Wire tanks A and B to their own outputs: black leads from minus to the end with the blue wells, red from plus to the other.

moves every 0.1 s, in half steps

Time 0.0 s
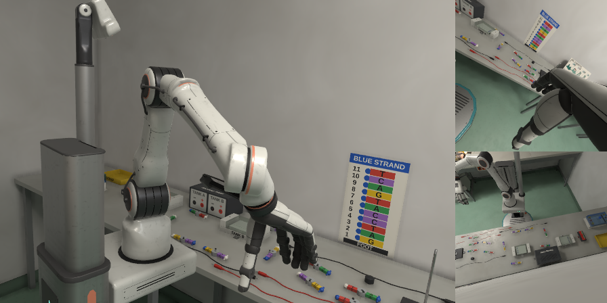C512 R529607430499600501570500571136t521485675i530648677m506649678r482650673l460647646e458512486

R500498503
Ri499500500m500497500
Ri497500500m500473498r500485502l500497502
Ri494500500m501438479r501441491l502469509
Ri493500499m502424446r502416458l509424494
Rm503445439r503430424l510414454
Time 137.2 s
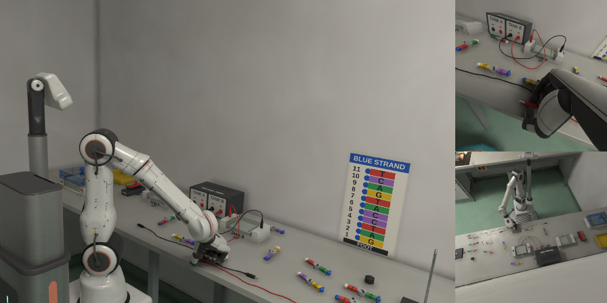C512 R485683567471593522561500579008t524546655i525588657m509562605r486557594l470555585e405562517

Rt500505500i501495500
Ri501495500
Rt500503500i501495500
Rt500502500i500495500
Rt500503500i500495500
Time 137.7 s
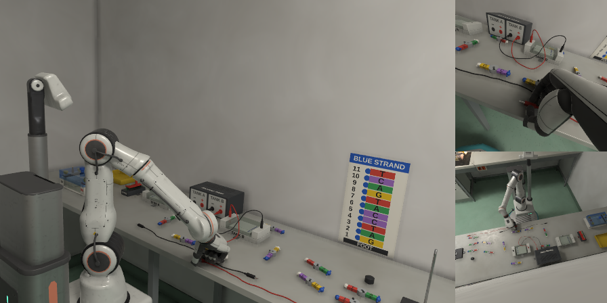C512 R485683567471593522561500579000t524551655i526581657m509562605r486557594l470555585e405562517

Rt500500499i500498499
Rt501504497i501494496m500500498r500500498l500501498
R499502498t501509495i502490494m500500495r500500496l501500496
Rt501512495i502489494r500500496l501501496
R500502500m500500495r500500496l501501496
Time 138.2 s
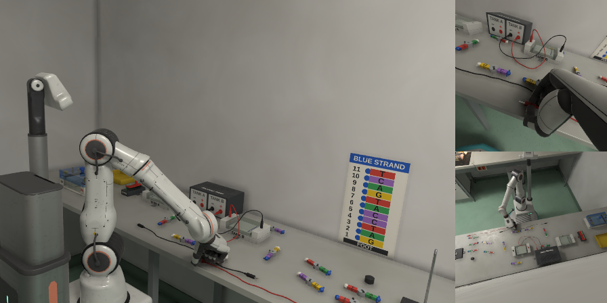C512 R485683567471593522561500579000t524552654i526579656m509562601r486557590l470556581e405562517

Rt501512495i502489495m500500496r500500496l501501496
R500502500m500500496r500500496
Rm500500496r500501496l500501497
Rm500500496r499501496l500501497
Rm500500496r499501496l500501497
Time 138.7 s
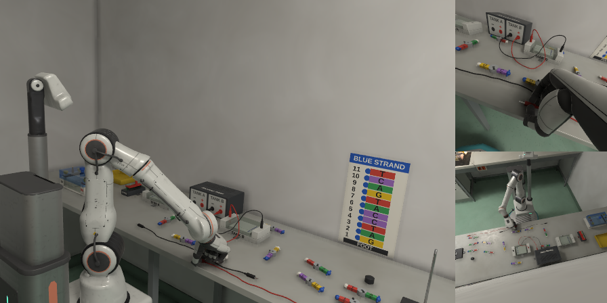C512 R485683567471593522561500579000t524552654i526578656m509562594r486558584l470558576e406562517

Rm500500496r499501497l500501497
hold
Rm500502497r500502498l500501498
hold
hold
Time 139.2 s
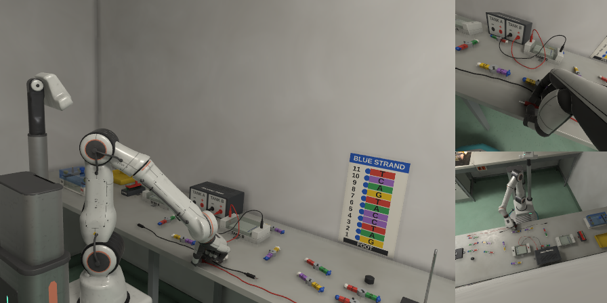C512 R485683567471593522561500579000t524552654i526578656m509564589r486560580l469559572e406562517

R500486500r499502499
R500470500
R502446499504502505500
R505428496510504510500
R512418493516508518500
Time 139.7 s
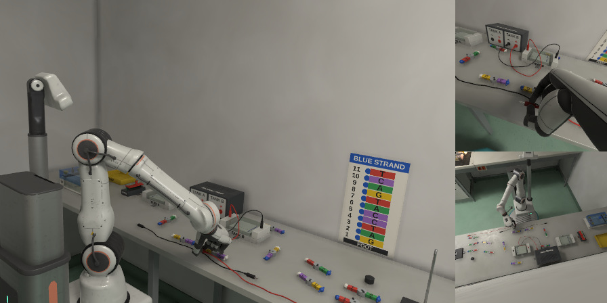C512 R485670567468591527563499578000t524553654i526579657m509564589r485561579l469559572e400562517

R515416493520510525500
R517416492522508531500
R517418492523506533500
R518418494522504531500
R516416495520502525500
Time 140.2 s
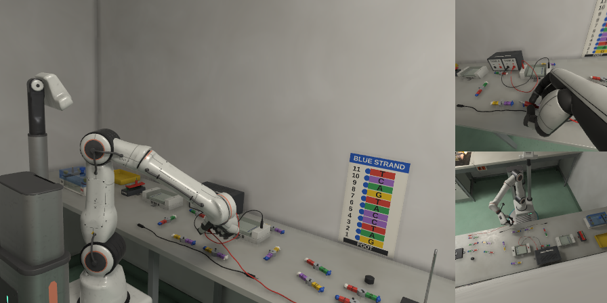C512 R488649566451574545568501573000t524553654i526579657m509564589r485561579l469559572e406562518

R516408495505500503500
R516398495491496482500
R512388496484496470500
R512390496483496468500
R512386499485498468500
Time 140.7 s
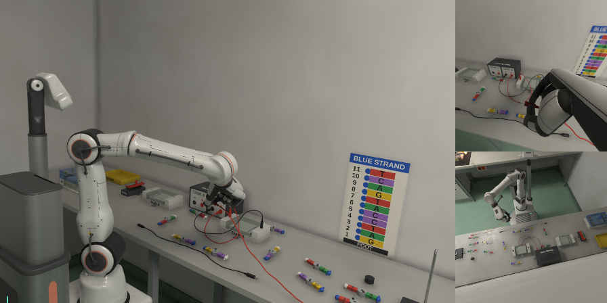C512 R494618564464586537567495574000t524553654i526579657m509564589r485561579l469559572e397562518

R512386499485500468500
R512386499487500470500
R512388499488500471500
R510392500489502473500
R507390499489504473500
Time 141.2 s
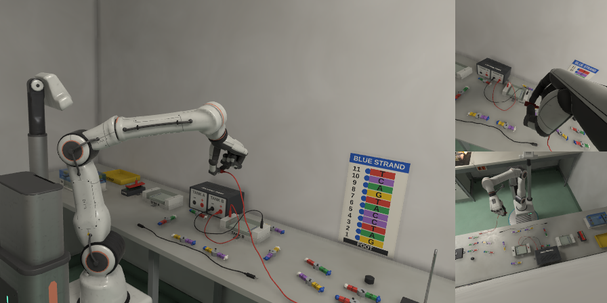C512 R499588563491596526565486575000t524553654i526579657m509564589r485561579l469559572e389564518

R507392499490504475500
R507392499492504473500
R507390499493506475500
R506392501495506474500
R507392502496506475500
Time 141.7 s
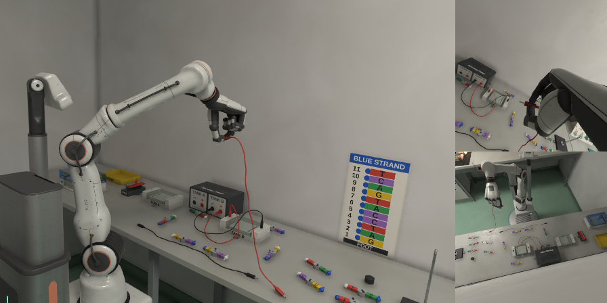C512 R502560563513597519564477573000t524553654i526579657m509564589r485561579l469559572e391563516

R505396503497508477500
R499396508499506476500
R487394515500502474500
R469404529502498476500
R455416540503494478500
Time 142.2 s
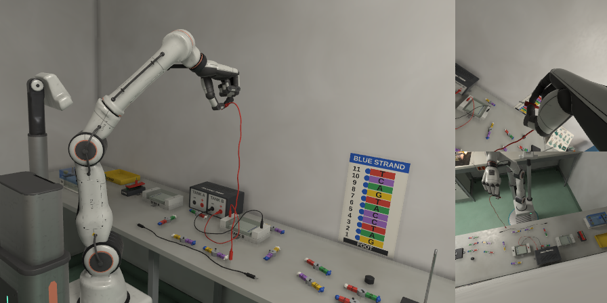C512 R499529568537592516559463572000t524553654i526579657m509564589r485561579l469559572e397562515

R439430552504488482500
R430446560505484486500
R424464565504480492500
R419476566505478496500
R416484568504476499500
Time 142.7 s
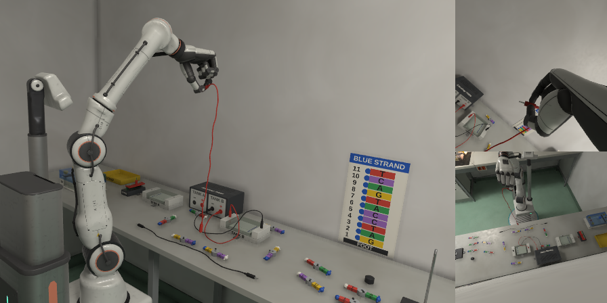C512 R479517585542587525543456579000t524553654i526579657m509564589r485561579l469559572e397563512

R418486567504476499500
R418486567504474499500
R418486567504474502500
R419488568504472502500
R417490570504472502500
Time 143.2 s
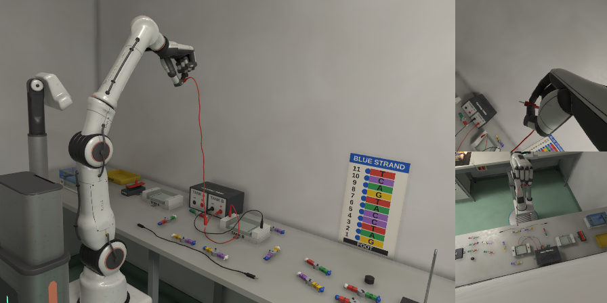C512 R456513604536586536523454586000t524553654i526579657m509564589r485561579l469559572e402562510

R418492567502474503500
R415492566502476503500
R415496566502476503500
R415498566504476502500
R414500565504476502500
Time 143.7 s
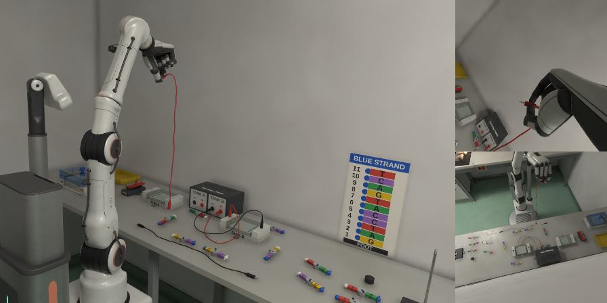C512 R432511623527586544505453588000t524553654i526579657m509564589r485561579l469559572e407562516

R411502565503478500500
R412506563502480499500
R412508563502482499500
R411510562503484498500
R410510560503484498500
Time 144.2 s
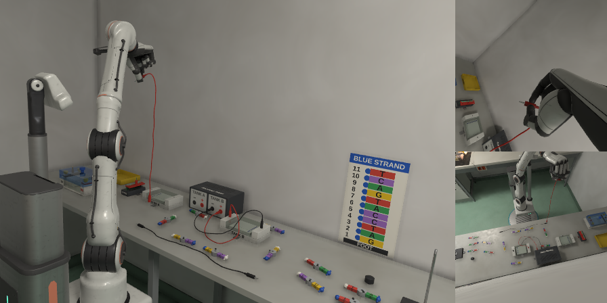C512 R409513638522585549491452587000t524553654i526579657m509564589r485561579l469559572e407562526

R410512560504486499500
R413510561504488499500
R410510560506488498500
R411510562506490498500
R413510558507492499500
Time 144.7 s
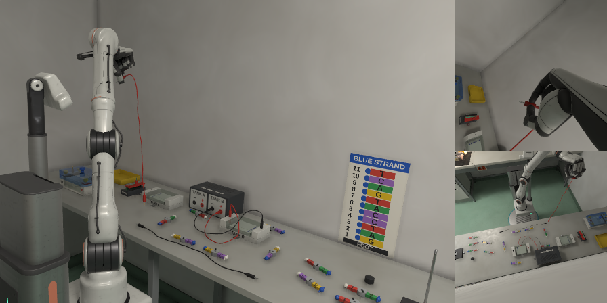C512 R381516657519582554480449584000t524553654i526579657m509564589r485561579l469559572e400565540

R412512559509494498500
R412510559510496497500
R413514558510496497500
R424534552505496496500
R438550544499498493500
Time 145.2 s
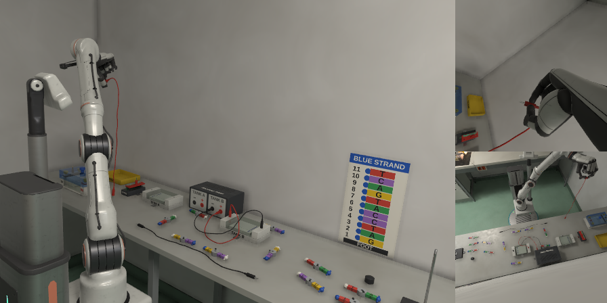C512 R358523672520578559475446580000t524553654i526579657m509564589r485561579l469559572e389571553

R464564528491502489500t502511495i502489494
R488574514487504487500
R514578512488508484500
R532582518486512483500
R549580530488514484500
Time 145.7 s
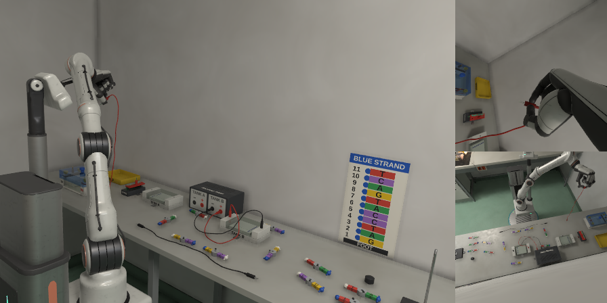C512 R360545678536580548474459588000t524552654i526579657m509564589r485561579l469559572e390569548

R566576540492518483500
R572570540495518484500
R570570537492518483500
R573572535492518483500
R569576533494516482500
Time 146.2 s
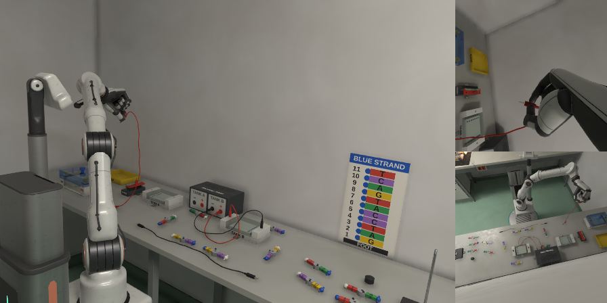C512 R380565688555576535484469594000t524552654i526579657m509564589r485561579l469559572e393569549

R568578528492514481500
R565578525491512482500
R545550516496508488500
R518518504
hold
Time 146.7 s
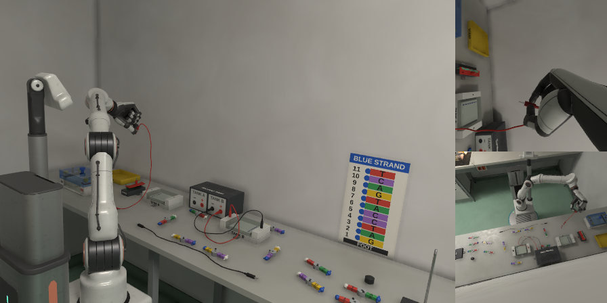C512 R392579692565571527488475596000t524552654i526579657m509564589r485561579l469559572e395569551

R499496496500500500500
hold
R500498497
hold
hold
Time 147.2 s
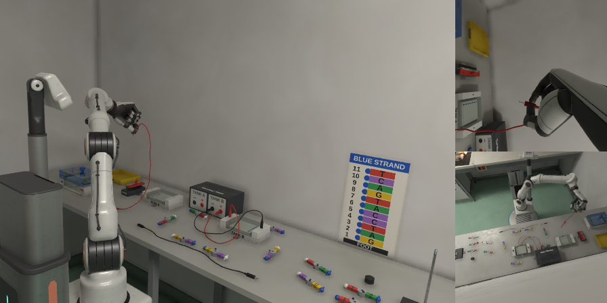C512 R392579692565571527488475596000t524552654i526579657m509564589r485561579l469559572e395569551

R529534508497504492500
R558572518493508485500
R568590523491510482500
R568586518491510482500
R566584520489508483500
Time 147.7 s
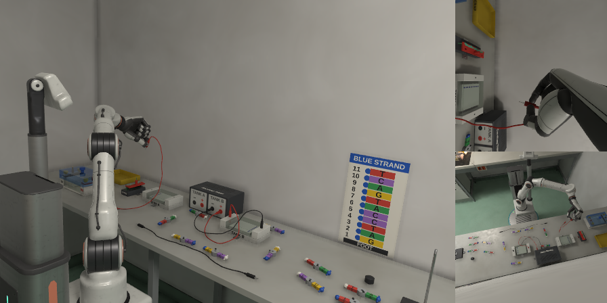C512 R407598697576563517492483598000t524552654i526579657m509564589r485561579l469559572e396570554

R569586520489508483500
R568586518492506483500
R565586518492506483500
R566586520490506485500
R566586520492504486500
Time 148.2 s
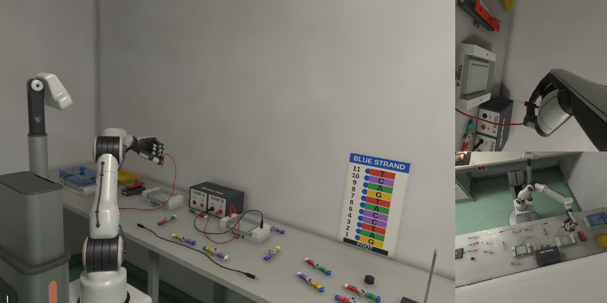C512 R426622702585552506497494600000t524552654i526579657m509564589r485561579l469559572e397575563

R568586518492502486500
R562580518492502486500
R551564513494502489500
R535542509498500494500
R517518502
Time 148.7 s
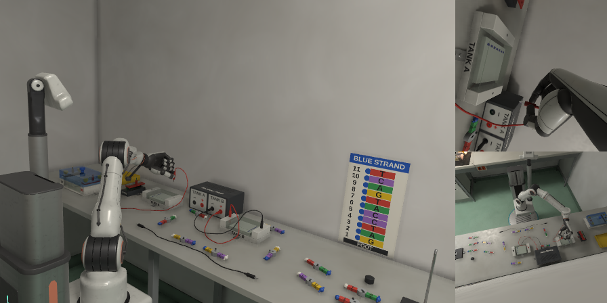C512 R440639706590544501498500600000t524552654i526579657m509564589r485561579l469559572e400581572

hold
R500496497500500500500
hold
hold
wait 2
R499496496
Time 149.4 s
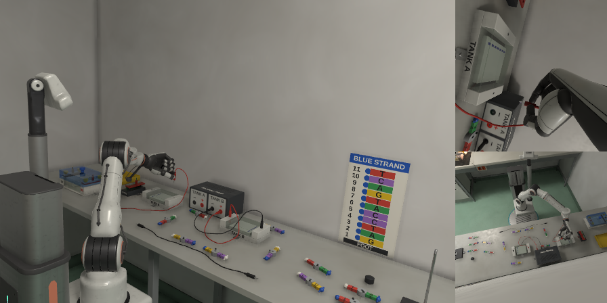C512 R441640706590544502498500600000t524552654i526579657m509564589r485561579l469559572e400581572

R501494494
hold
hold
R500498497
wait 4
R500512497
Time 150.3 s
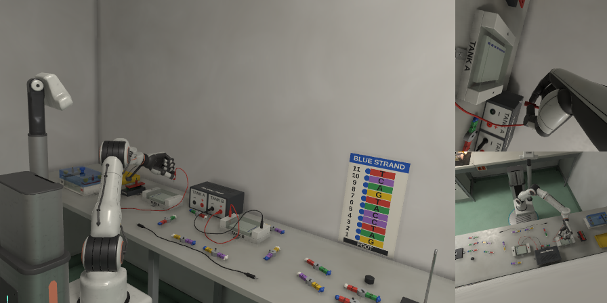C512 R441639706590544502498500600000t524552654i526579657m509564589r485561579l469559572e400581572

R502530499
R502548499
R502554499
R502554499
R503544498
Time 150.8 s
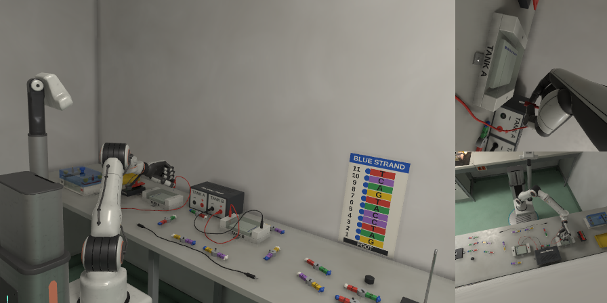C512 R441652706590544501498500600000t524552654i526579657m509564589r485561579l469559572e400584575

R502530496500498500500
R500516497
R500506497
hold
hold
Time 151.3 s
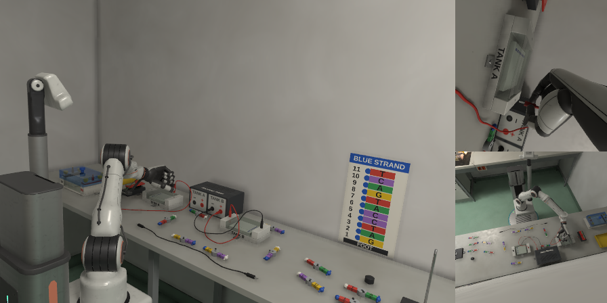C512 R441657706590544502497500600000t524552654i526579657m509564589r485561579l469559572e400584576

hold
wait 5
R500498497
R502502499
R503506500
R503508500
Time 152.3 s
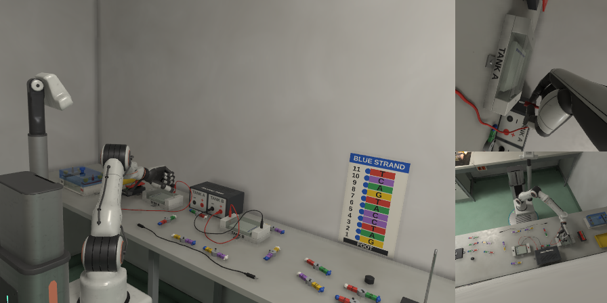C512 R441658706590544502498500600000t524552654i526579657m509564589r485561579l469559572e400585577

R502506499
R502506499
R502504499
R502504499
R500502497
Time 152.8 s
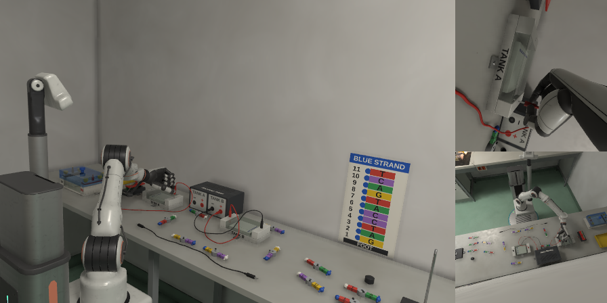C512 R442660707590544502498500600000t524552654i526579657m509564589r485561579l469559572e400586578

R500502497
R500502497
R500504497
hold
hold
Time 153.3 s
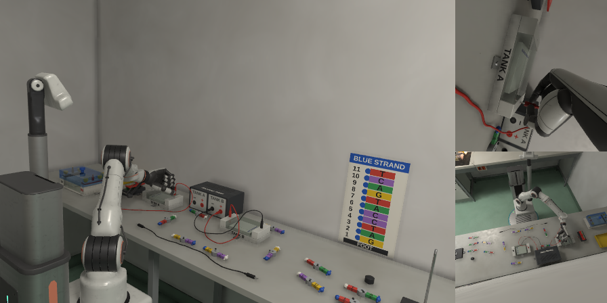C512 R442661706590544502497500600000t524553654i526579657m509564589r485561579l469559572e400586578

R500498497
hold
hold
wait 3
R498498497503500498500t504519491i504481488m500500501r500500501l501500501
R496498495509500493500t505528484i506473481
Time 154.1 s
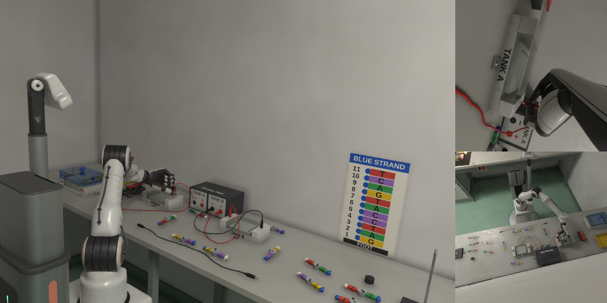C512 R441661706590543503497499600000t524553654i526579656m509564589r485561580l469559572e400586578

R495500494515500490500i506473480
R494502492517500489500t505530483i506472480r500500499
R495502494513500490500l500500499
R498504497m500500499
R499504498
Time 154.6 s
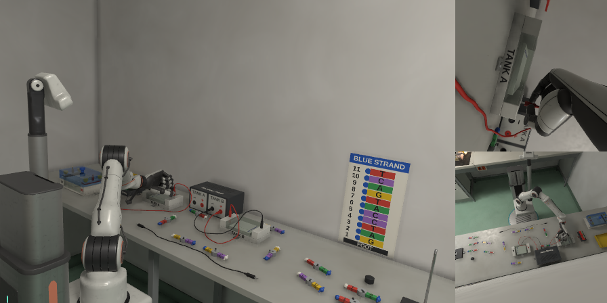C512 R441661705593536507497489599000t524553654i526579657m509564590r486561580l469559572e398586578

R500504500
R500506500
R500508500503500500500
R499508498
R499512498504500499500
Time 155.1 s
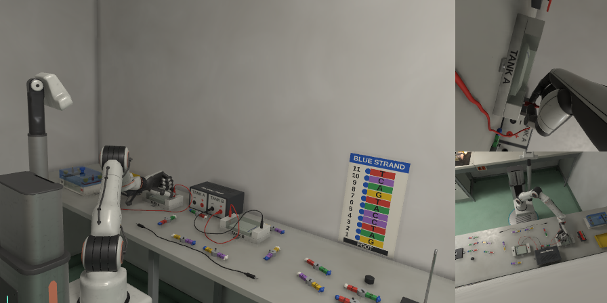C512 R441663705593536507497488599000t523554654i526579657m509564589r486561580l469559572e398587579

R500514500506500501500
R502516499506500501500
R500518497
R500516500504502499500
R500520500
